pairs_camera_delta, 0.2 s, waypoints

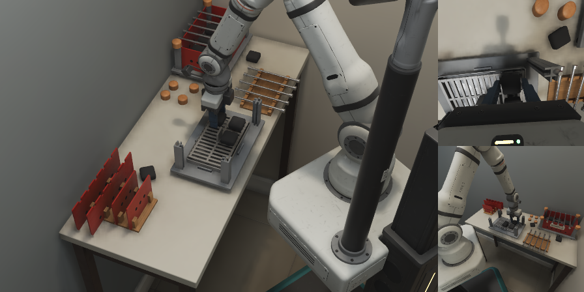R -3 -83 1719, 3 62 78, 38 -73 57, 47. Base. Camera 1271, 0 -68 -73

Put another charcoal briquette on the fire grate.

position x=+0 y=-16 z=-17 | base forward=+0 left=+0 turn_left=+0.0
